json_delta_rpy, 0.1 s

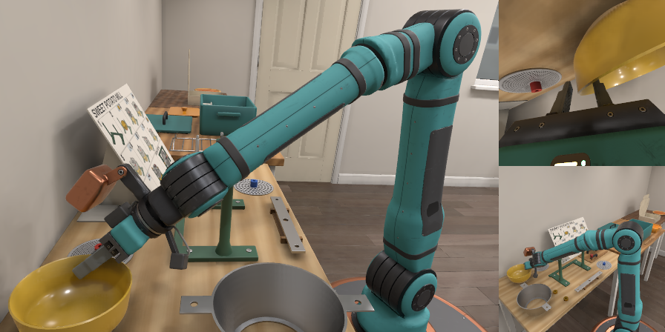R 766 213 57, 75 1 -66, 14 97 18, 38. Camera 575 724 425, -11 -93 -34, -99 9 8

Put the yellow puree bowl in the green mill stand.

{"arm": {"position": {"x": 0.1, "y": 0.0, "z": -0.9}}}
